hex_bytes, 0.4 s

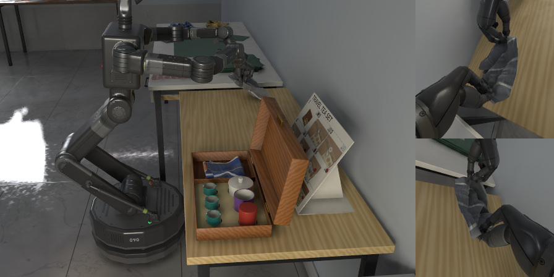R 170 749 2109, 0 100 0, 55 0 83, 0, tips 13 38 125, 24 47 125, 7 50 126, -10 43 56, -22 41 51. L 159 748 2286, 0 100 0, -74 0 67, 0, tips 14 -39 125, 24 -48 125, 6 -49 125, -10 -43 56, -22 -42 51. Base. Camera 870, 0 45 89, 100 1 0

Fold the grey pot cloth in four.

7FF6776097F27F18D3FFF8008008008008008008008008008008008008008008009857D86078077F77BAFFF800800800800800800800800800800800800800800800800800800
